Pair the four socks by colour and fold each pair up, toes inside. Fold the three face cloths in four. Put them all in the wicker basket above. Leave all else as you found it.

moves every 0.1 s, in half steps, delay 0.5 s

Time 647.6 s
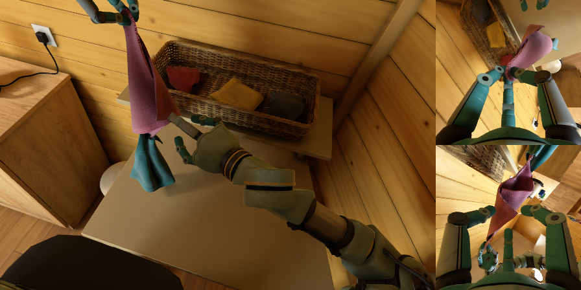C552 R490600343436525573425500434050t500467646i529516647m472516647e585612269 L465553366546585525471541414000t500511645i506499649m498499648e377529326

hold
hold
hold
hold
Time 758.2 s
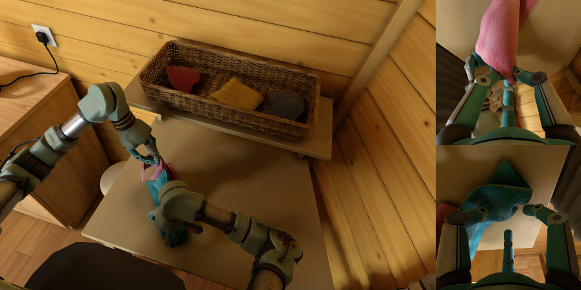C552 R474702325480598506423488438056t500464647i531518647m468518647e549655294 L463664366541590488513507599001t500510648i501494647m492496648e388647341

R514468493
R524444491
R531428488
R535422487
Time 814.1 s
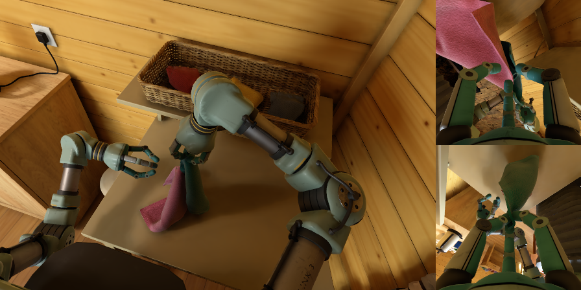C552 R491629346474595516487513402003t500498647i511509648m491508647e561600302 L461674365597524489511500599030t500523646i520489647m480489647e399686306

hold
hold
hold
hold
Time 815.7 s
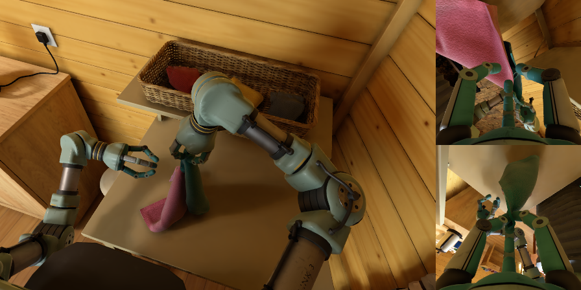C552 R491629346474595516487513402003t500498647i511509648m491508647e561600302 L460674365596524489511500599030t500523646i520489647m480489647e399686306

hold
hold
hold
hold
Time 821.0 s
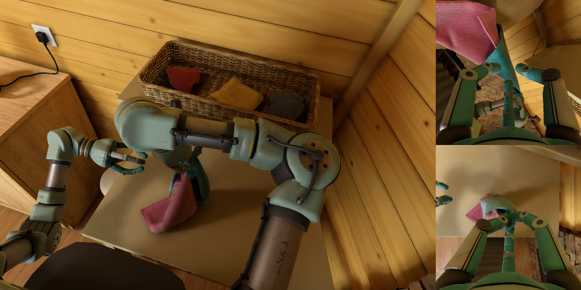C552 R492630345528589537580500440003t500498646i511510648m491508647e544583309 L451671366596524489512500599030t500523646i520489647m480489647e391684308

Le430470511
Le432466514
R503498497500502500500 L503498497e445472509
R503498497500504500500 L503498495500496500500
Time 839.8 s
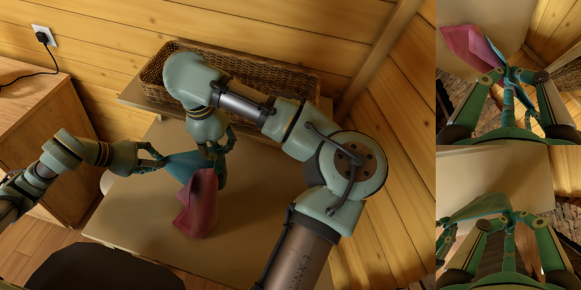C552 R511619344528596508555491417003t500499646i511510648m491508647e552570299 L471647352570565531486471594000t500512647i505498649m496498648e381659332

R540478494492482507500e523498478 L521440509496512520500
R540478494494484507500e522502482 L523440505496512518500
R542480495494484507500e523504480 L530442504496512518500
R544480495496482509500e525504479 L536442504494510517500
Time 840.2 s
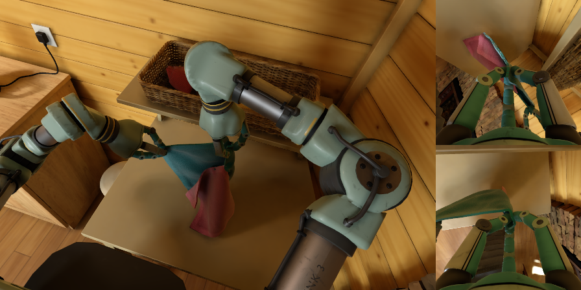C552 R517616344523597507564491424003t500499646i511510648m491508647e557570295 L473636354562576522499474596000t500512647i505498649m496498648e384638344

R548482496496482511500e525506481 L542444503494510517500
R552482495496480511500 L547444502494510517500
R554482495496480511500 L549446500497510516500
R554482495496480511500 L551448501497510516500
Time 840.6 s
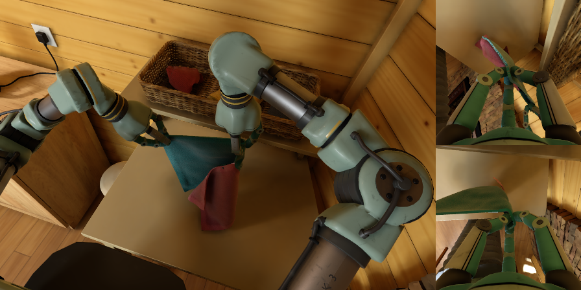C552 R524612343518598505572490431003t500499646i511510648m491508647e562569291 L476627355554583515508477597000t500512647i505498649m496498648e390621350

R552482495496482511500 L549452500497508514500
R548484494496482511500 L545456500497508512500
R544486495496484509500 L539462498498506510500
R538488496496486507500 L533466499498506508500
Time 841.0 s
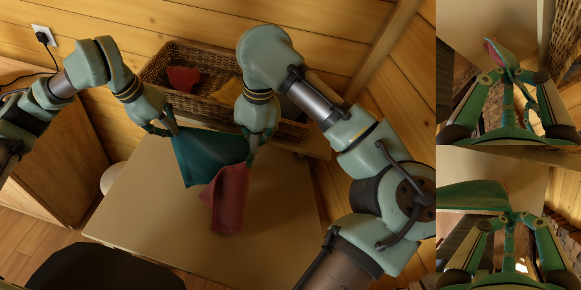C552 R531610343512599504579493439003t500499646i510510648m491508647e566569287 L482618356546588509516482597000t500512647i505498649m496498648e399608352

R527490498497490505500 L525474499499504506500
R517492498 L516482499
R507494497 L506490499500502502500
R500496498500498500500
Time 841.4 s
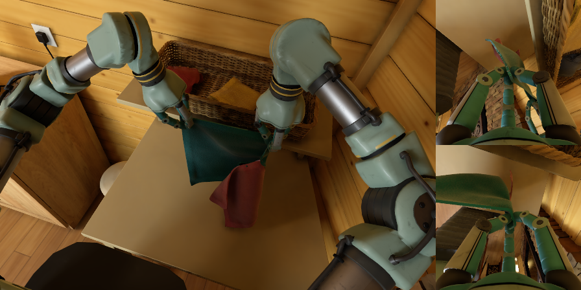C552 R540607343505600502586497448003t500499646i510510648m491508647e571572284 L491610357539592504523486596000t500512647i505498649m496498648e410596351

R498496498
L497496497
hold
hold
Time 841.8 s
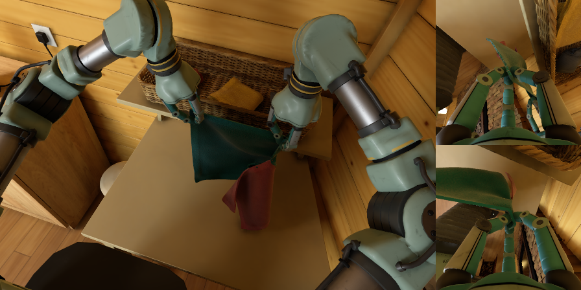C552 R546606342500600501589500454003t500499646i510510648m491508647e572573282 L496606357535594502526488596000t500512647i505498649m496498648e417590349

hold
hold
R494496499 L495496497
hold
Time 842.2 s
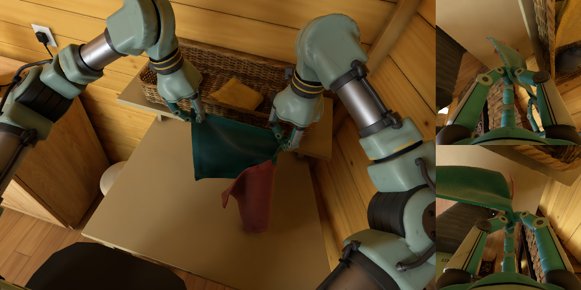C552 R546606342500600501589500455003t500499646i510510648m491508647e573573282 L496606357534594502527488596000t500512647i505498649m496498648e418589349

hold
L494498499
R496496499
hold
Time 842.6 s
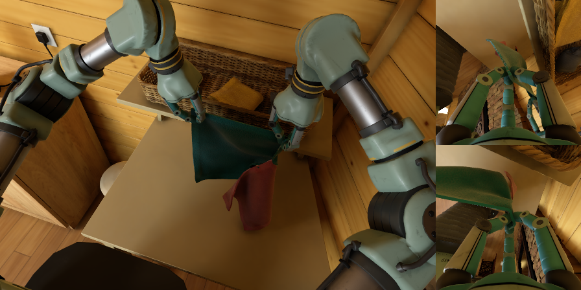C552 R546606342500600501589500455003t500499646i510510648m491508647e573573282 L496605357534594502527488596000t500512647i505498649m496498648e418589349

hold
R497496497
hold
hold
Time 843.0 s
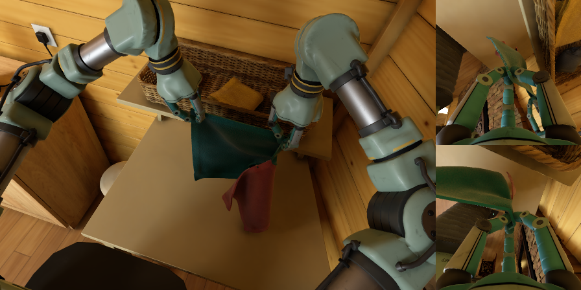C552 R546606343500600501589500455003t500499646i510510648m491508647e573573282 L496605356534594502527488596000t500512647i505498649m496498648e418589349

hold
hold
hold
hold
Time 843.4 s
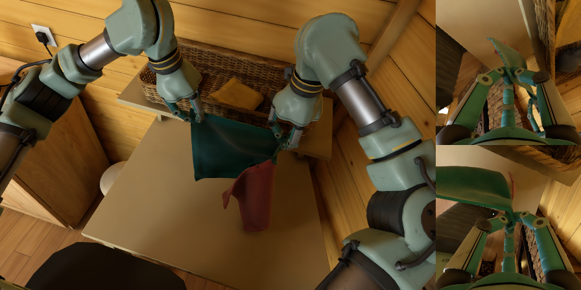C552 R546606343500600501589500455003t500499646i510510648m491508647e572573282 L496605357534594502527488596000t500512647i505498649m496498648e418589349

hold
hold
hold
hold
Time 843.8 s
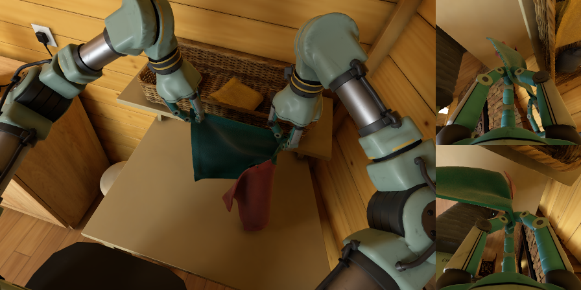C552 R546606343500600501589500455003t500499646i510510648m491508647e572573282 L496605357534594502527488596000t500512647i505498649m496498648e418589349

hold
hold
hold
hold
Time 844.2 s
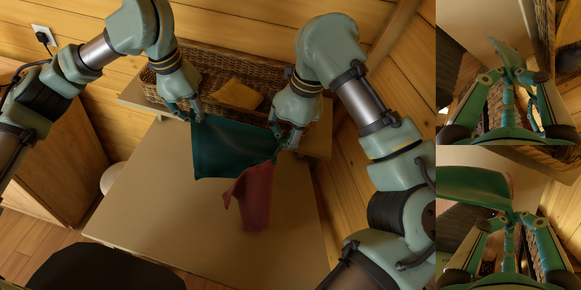C552 R546606343500600501589500455003t500499646i510510648m491508647e572573282 L496605357534594502527488596000t500512647i505498649m496498648e418589349

hold
hold
hold
hold
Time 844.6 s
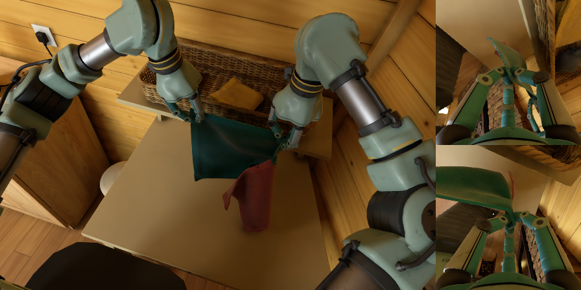C552 R546606343500600501589500455003t500499646i510510648m491508647e572573282 L496605357534594502527488596000t500512647i505498649m496498648e418589349

R497496495500500498500 L497496495
R496496491499502496500 L496494491
R496494483500502492500 L494494482498500498500
R493492474500504490500 L493492476497500495500
R493490468501504486500 L492492470495500493500
R492490461502506482500 L491490465495500493500
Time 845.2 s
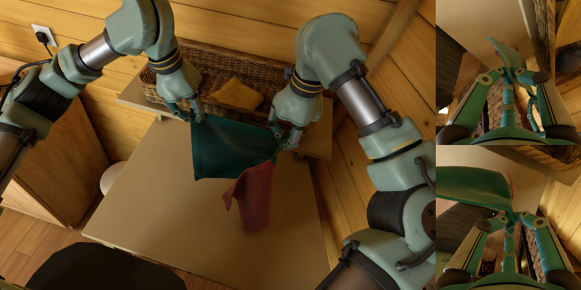C552 R546606343500600501589500455003t500499646i510510648m491508647e572573282 L496605357534594502527488596000t500512647i505498649m496498648e418589349

R491490457502506480500 L490490461495502493500e489514504
R489490455502506480500 L488490459495502493500e491514504
R490490453502506480500 L489492455493502492500
R490492453502506480500 L489492455493502492500
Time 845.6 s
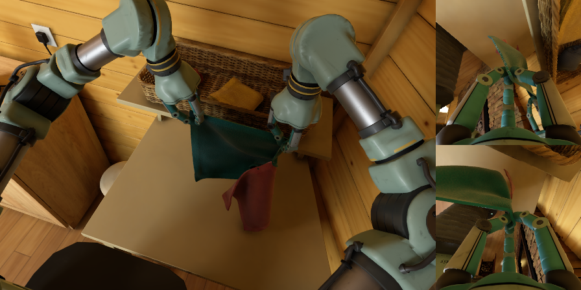C552 R546605340504600501588496453003t500499646i510510648m491508647e573572281 L496605354536593501527489596000t500512647i505498649m496498648e417589349

R490492453502506480500e493464476 L489494455493500492500
R490494453500506482500e491464477 L489494457495500493500
R490494453500506482500e489462477 L489496457495500493500
R488496452499504484500e488466479 L489496457495502493500
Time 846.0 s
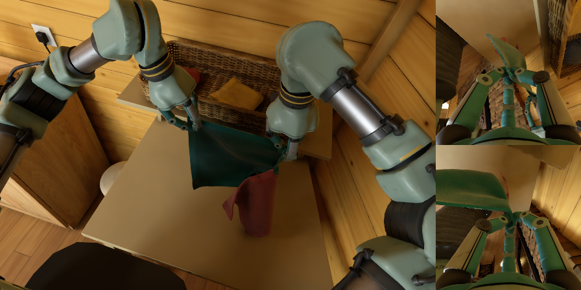C552 R545604333515599502586488450003t500499646i510510648m491508647e573567277 L495604348540592499527490596000t500512647i505498649m496498648e415590349

R486498450499504484500e487464477 L488498452495502493500
R487500448499504485500e485462476 L486498450495502493500
R485500446497504485500e481460475 L485498446495500493500
R486500444497504485500e479458475 L483498445495500493500
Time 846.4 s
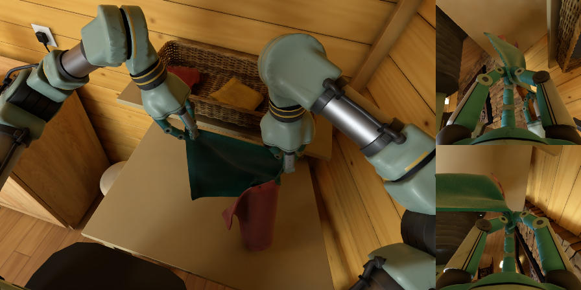C552 R544603326526596502582479447003t500499646i510510648m491508647e573561272 L494603341543590496527492596000t500512647i505498649m496498648e413591350

R486500444499504485500e477460475 L483500447495500493500
R487498448499504485500e476460477 L484500452495502493500
R487498454499504487500e478466481 L485500456
R488498459498504489500e479470485 L488498461497502495500
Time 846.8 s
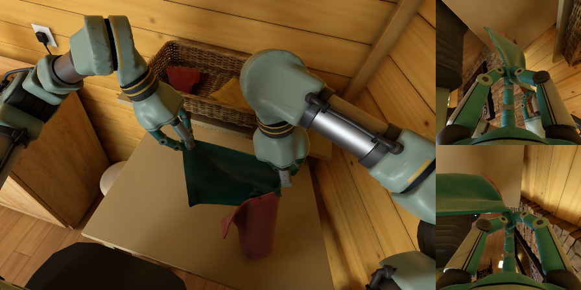C552 R542603318535594501579472446003t500499646i510510648m491508647e571555268 L492603333547588493527493596000t500512647i505498649m496498648e411593350

R491500467500504492500e484478488 L490498469
R495500476499502494500 L492498478498500498500
R497498487
hold
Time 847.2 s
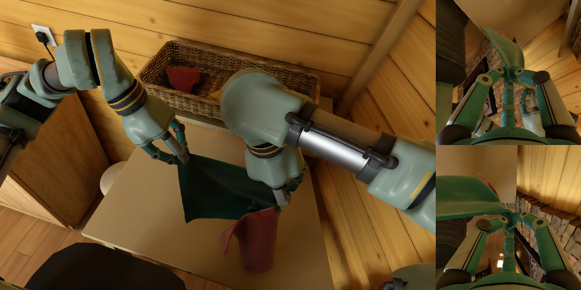C552 R540604309543591500575465444003t500499646i510510648m491508647e568548262 L490603324550586491527494596000t500512647i505498649m496498648e409594351

hold
hold
hold
hold
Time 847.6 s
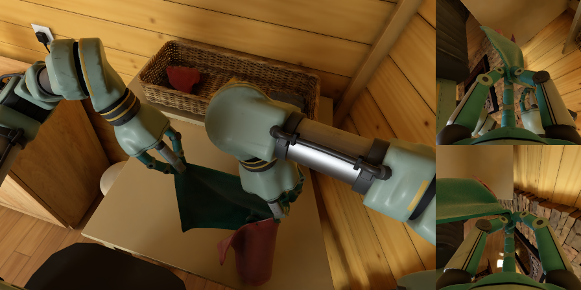C552 R539604304547588499572461443003t500499646i510510648m491508647e565543259 L489604320552585490527495596000t500512647i505498649m496498648e408594351

hold
hold
hold
hold
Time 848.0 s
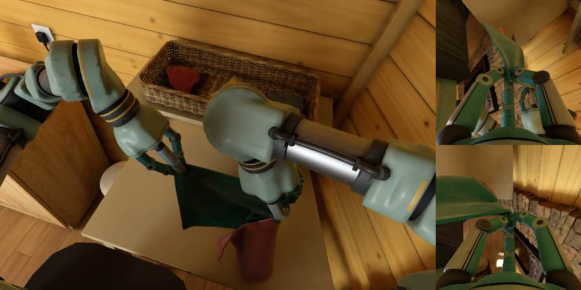C552 R539604304547588499572461443003t500499646i510510648m491508647e564543259 L489604319552585489527495596000t500512647i505498649m496498648e408594351

hold
R498502502 L494502501
R493510505 L491508504
R488520510502498502500 L486520507502500502500
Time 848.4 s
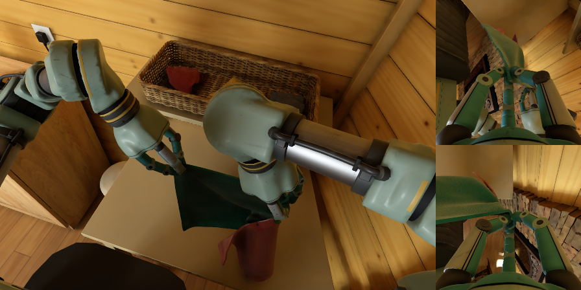C552 R539604304547588499572461443003t500499646i510510648m491508647e564543259 L489604319552585489527495596000t500512647i505498649m496498648e408594351

R483530513501496504500 L483530513
R480540518501494506500 L478538518503498505500
R477544520502494509500 L475544521503498505500
R475546521502494509500 L473544521505498505500
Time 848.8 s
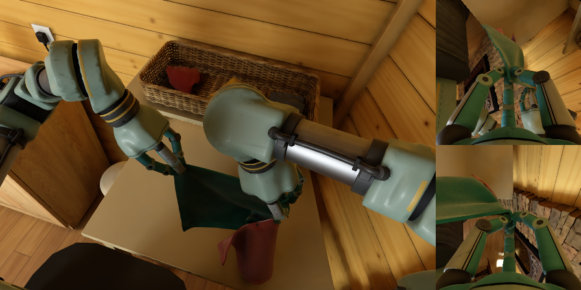C552 R539604304547588499572461443003t500499646i510510648m491508647e564543259 L489604319552585489527495596000t500512647i505498649m496498648e408594351

R473544523502494509500 L473544523505500505500
R470544524502492509500 L471542522505500505500
R468542526504492509500 L466542525505500505500
R463544529506492510500e503528533 L461542528507498508500e465538499
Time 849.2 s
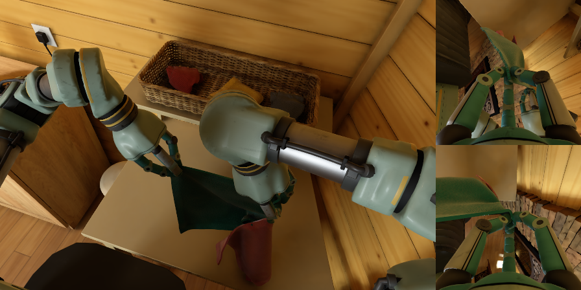C552 R537609306545589500574463445003t500499646i510510648m491508647e565545263 L486609322551586490527495596000t500512647i505498649m496498648e405598351

R458544532506492510500e497540551 L456544532509498508500
R456544535506490511500e497544553 L454542533509498508500
R454542535506490511500e498550557 L454542533509498508500
R458540534506490511500 L456538532507498508500
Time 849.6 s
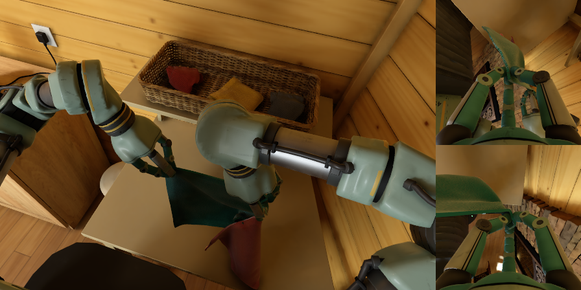C552 R532617310540591503578467447003t500499646i510510648m491508647e566551270 L482617326548587493527493596000t500512647i505498649m496498648e401603352

R461536528506492510500 L460534526507498506500
R471526522505494507500 L469524520505498505500
R478518516505496505500 L477516513
L486508507
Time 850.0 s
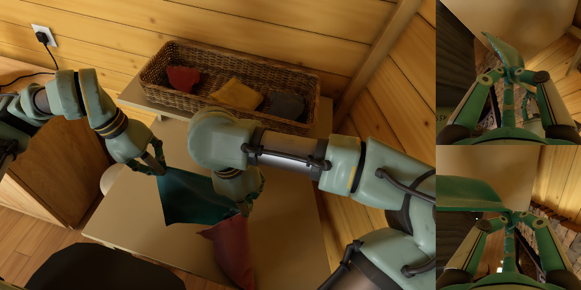C552 R526624316535593507582473450003t500499646i510510648m491508647e565556277 L475624331545589497526490596000t500512647i505498649m496498648e395609351

R495504503502498502500
R498500500
hold
hold
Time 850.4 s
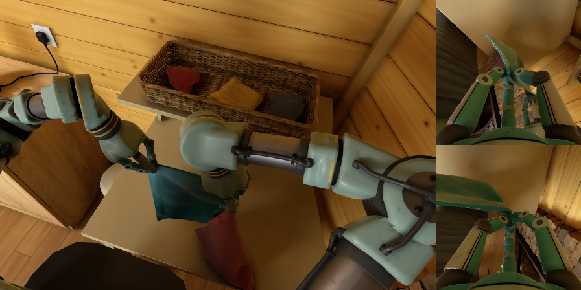C552 R520630321530595511586478453003t500499646i510510648m491508647e564562284 L469630336542591500526488596000t500512647i505498649m496498648e388613350

hold
hold
hold
hold
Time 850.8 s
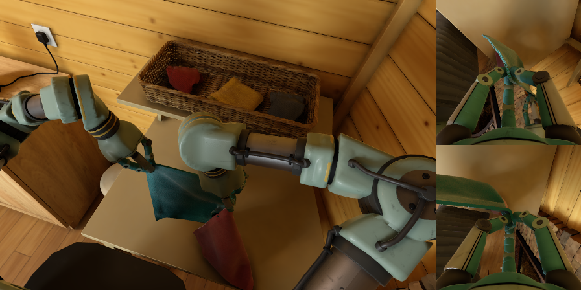C552 R518631322529595512586480454003t500499646i510510648m491508647e564564285 L468631337541591501526488596000t500512647i505498649m496498648e386614350

hold
hold
hold
hold
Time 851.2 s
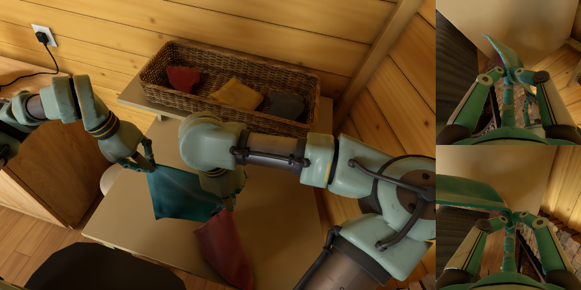C552 R518631322529595512586480454003t500499646i510510648m491508647e564564285 L468631337541591501526488596000t500512647i505498649m496498648e386614350

hold
hold
hold
hold
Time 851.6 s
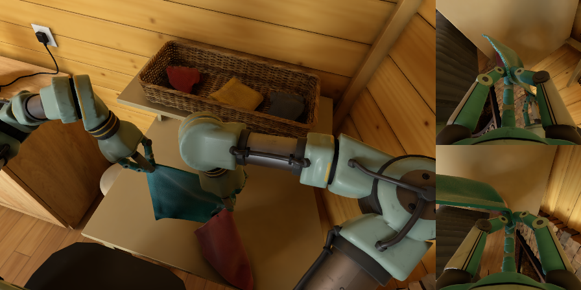C552 R518631322529595512586480454003t500499646i510510648m491508647e564564285 L468631337541591501526488596000t500512647i505498649m496498648e386614350

R495498495 L495498497
R487498493498500500500 L487498495498502500500
R474498488496498501500 L473498490496502499500
R463498484496496501500 L462498486494502499500
R449498479493496503500 L450498483492502498500
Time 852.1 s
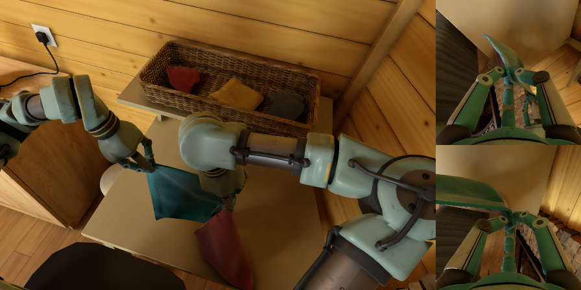C552 R518631322529595512586480454003t500499646i510510648m491508647e564564285 L468631337541591501526488596000t500512647i505498649m496498648e386614350

R442498475493494503500 L443498480491502496500
R436500472491494502500 L437498480489502496500
R435500472491494502500 L435500478488502497500e431522477
R433500471489494502500 L435500478488502497500e436520474
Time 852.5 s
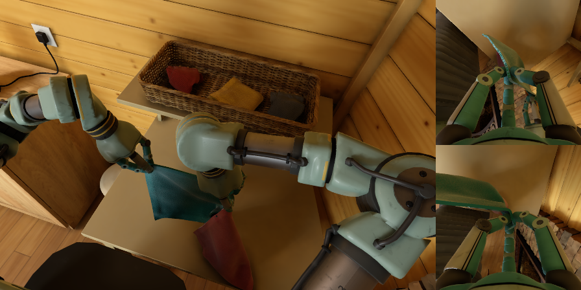C552 R517632321528595511586480454003t500499646i510510648m491508647e563563286 L466631336541591500526489596000t500512647i505498649m496498648e385614350

R436500472489494504500 L439500479488502497500
R442498473491494504500 L445498482490502498500
R450500477493496503500 L450500483490502498500
R463498482496496501500 L462500486
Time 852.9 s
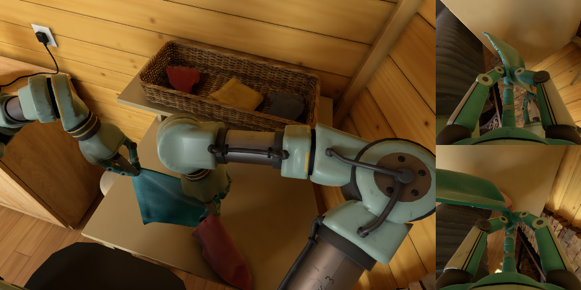C552 R508632318527596509588479458003t500499646i510510648m491508647e557561290 L458631334543590495527493596000t500512647i505498649m496498648e375616347

R474498486496498501500 L474498488
R488498491 L488498491498502500500
hold
hold
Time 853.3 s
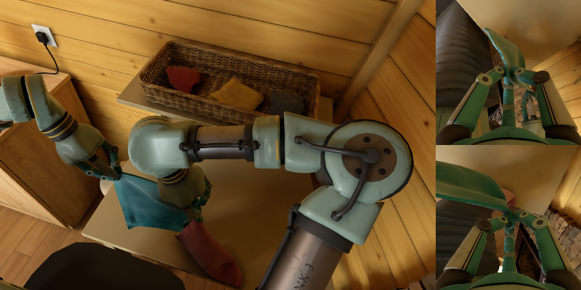C552 R497632313525597504590478462003t500499646i510511648m491508647e548559295 L447632330544589489528498596000t500512647i505498649m496498648e364618343

hold
hold
hold
hold
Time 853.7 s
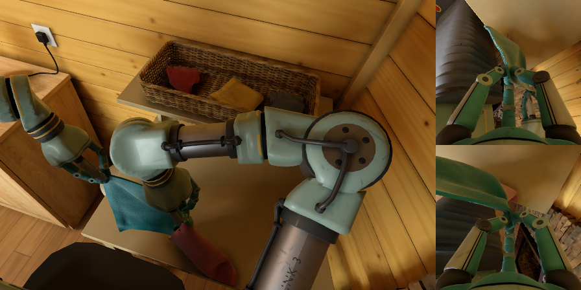C552 R491632311525597502590478464003t500499646i510511648m491508647e544558297 L442632329545588486529501596000t500511647i505498649m496499648e358619339

hold
R505498497 L505496497
hold
hold
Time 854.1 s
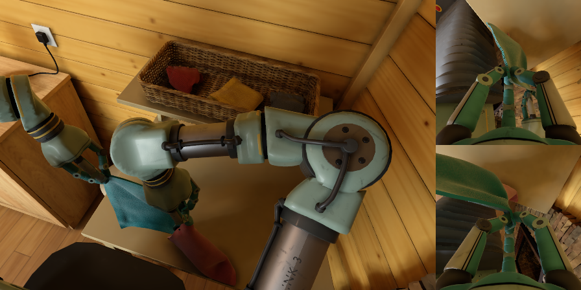C552 R492632311524597502591478464003t500499646i510511648m491508647e544558297 L442632328545588485529501596000t500511647i505498649m496499648e358619339

hold
R503498497
hold
hold
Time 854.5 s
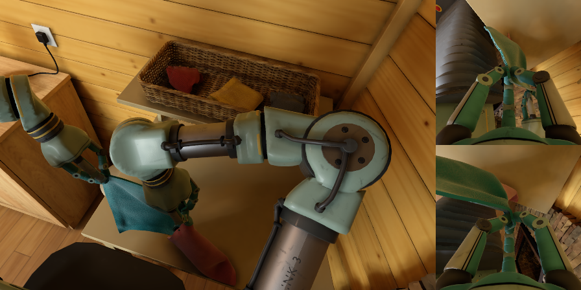C552 R491632311524597502591478464003t500499646i510511648m491508647e544558297 L442632328545588485529501596000t500511647i505498649m496499648e358619339

hold
R500498490 L500498492498500500500
R498498483500498502500 L499498485496500499500
R494498472498498502500 L495500474492500500500
